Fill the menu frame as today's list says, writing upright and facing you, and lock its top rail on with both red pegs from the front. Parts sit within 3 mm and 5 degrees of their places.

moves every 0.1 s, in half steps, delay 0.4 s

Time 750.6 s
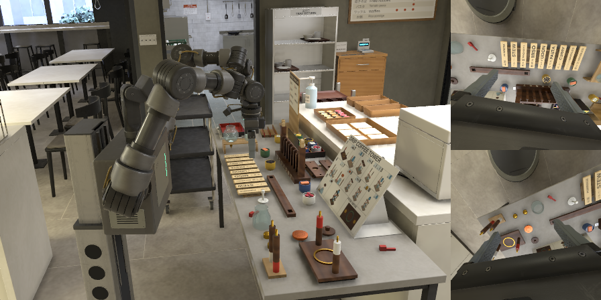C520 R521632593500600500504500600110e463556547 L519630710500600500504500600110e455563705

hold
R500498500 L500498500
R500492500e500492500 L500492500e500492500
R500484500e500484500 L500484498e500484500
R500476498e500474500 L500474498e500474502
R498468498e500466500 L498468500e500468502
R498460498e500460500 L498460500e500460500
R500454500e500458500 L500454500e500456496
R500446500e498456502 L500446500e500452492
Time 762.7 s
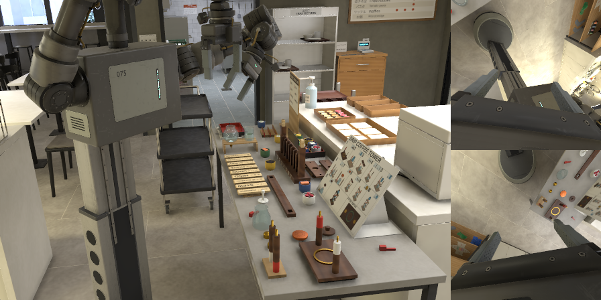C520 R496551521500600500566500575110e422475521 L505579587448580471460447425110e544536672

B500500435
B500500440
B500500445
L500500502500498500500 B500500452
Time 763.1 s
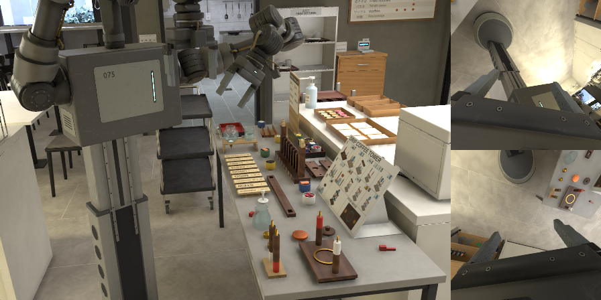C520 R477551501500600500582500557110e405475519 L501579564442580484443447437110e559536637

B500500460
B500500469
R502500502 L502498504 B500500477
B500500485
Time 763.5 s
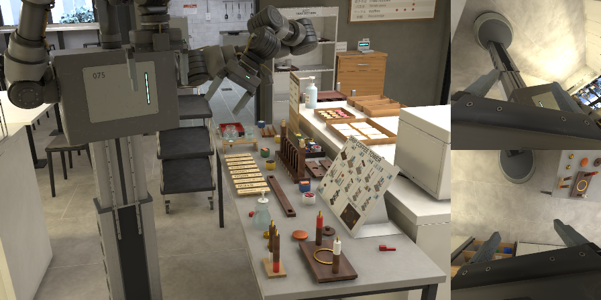C520 R459551490500600500591500542110e392475520 L494579547441580495433447448110e565536608

R504500502 L502500504 B500500493
B496500495
B489500489
R498498504 B480500479
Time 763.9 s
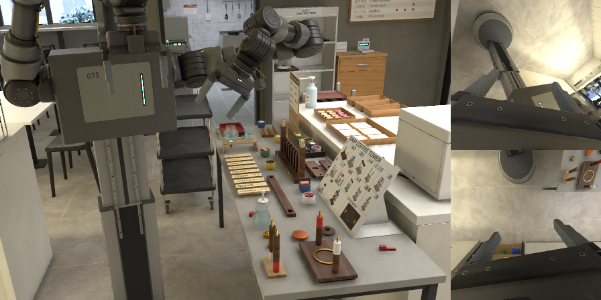C520 R448551485500600500595500532110e384475522 L489578538440580501428447455110e566536591

B471501469
R490496509 L492496508 B462501460
L492496506 B455502452
B448503445
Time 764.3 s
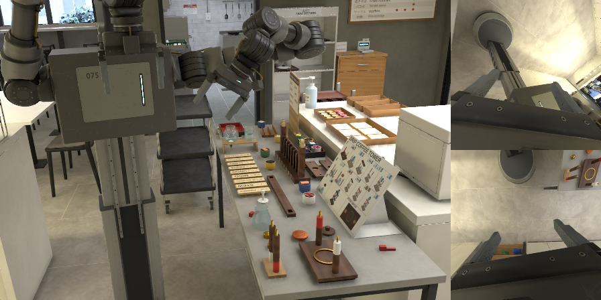C520 R447551486500600500595500530110e383476525 L488579538440580502427447456110e565536591

B443503440
B437504435
R502498504 B434504430
B432505429
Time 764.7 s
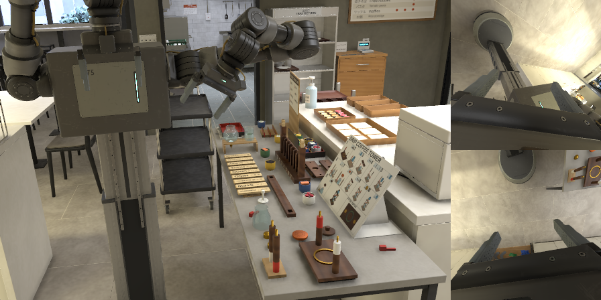C520 R430551497500600500598500519110e371475543 L477579544441580509423447465110e560536587

R498498504 B430505428
L500500500 B428505425
B430505427
B432505429
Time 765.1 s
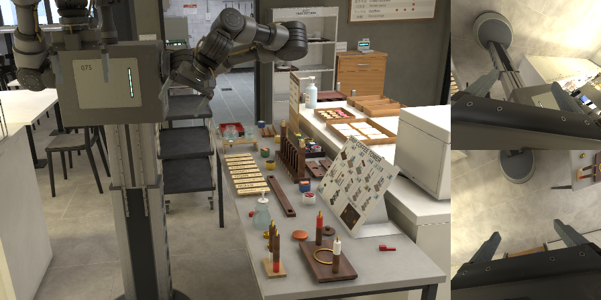C520 R402551523500600500600500497110e354475585 L459579559444580522417447483110e548536582

L504502498 B434504432
B437504436
B444504441
B449503446
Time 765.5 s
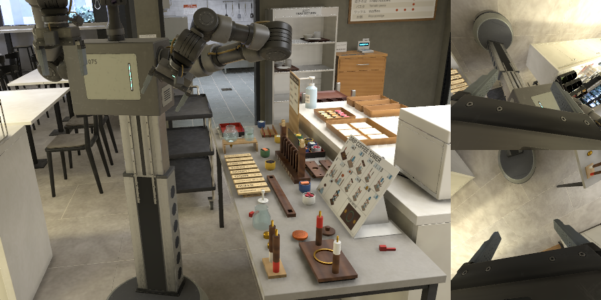C520 R382551552500600500597500477110e348475617 L445578576450580532415447499110e539536581

B455502455
R500502494 B463502463
B472502470
R502502494 B480501480
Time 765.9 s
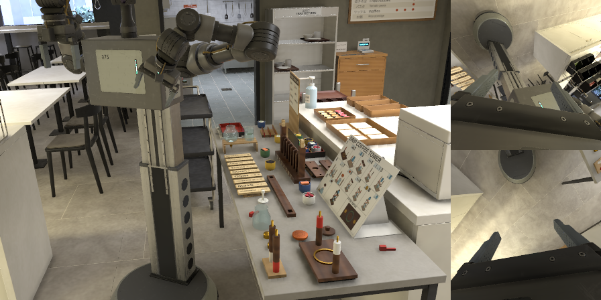C520 R370551584500600500591500459110e348475654 L436578595457580541417447516110e528536581

L500502494 B489501490
R500502492 B495501498
B492501507
B482501517
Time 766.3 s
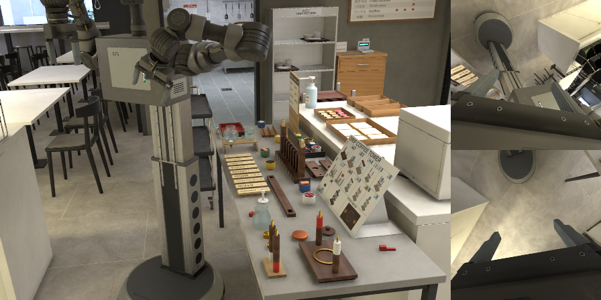C520 R365551604500600500585500448110e352475676 L432578607462580546419447526110e522536582

B472500531
L509494514 B462499545
R513492517 L513494517 B453498557
B446497564
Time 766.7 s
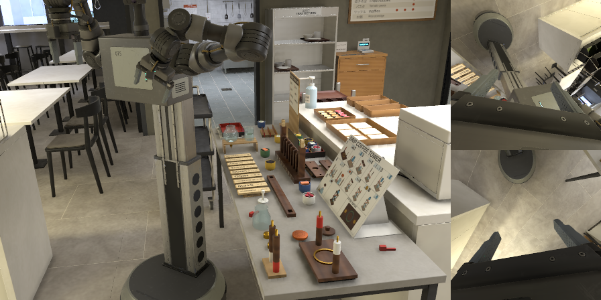C520 R366551607500600500585500447110e354475680 L433579609463580547419447526110e523536585

R508498506 B441496569
B435495575
L496500502 B432495577
B430494578
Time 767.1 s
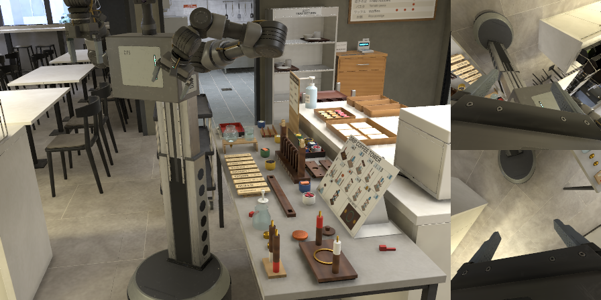C520 R384551615500600500590500457110e365476686 L451579624458580543417447518110e543536610

B431494576
B432494574
B436495569
B440495564
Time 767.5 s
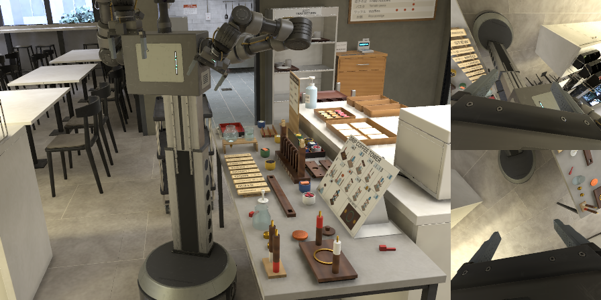C520 R417552633500600501597500476110e383476699 L480579656450580533415447500110e573537662

B445496557
B453497548
B461497538
R496502494 L496500494 B470498531
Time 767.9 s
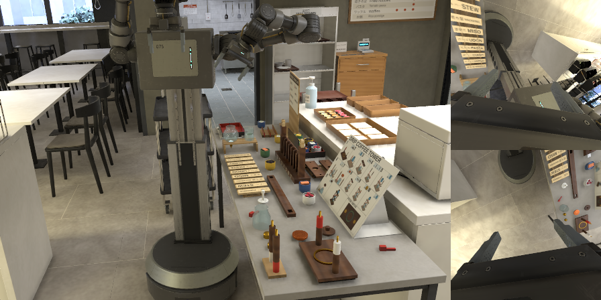C520 R447551662500600500600500498110e399476717 L503579698444580520417447482110e592537722

R497502490 B480498519
L497502488 B491498508
R495504486 L497502486 B498499506
B500499515
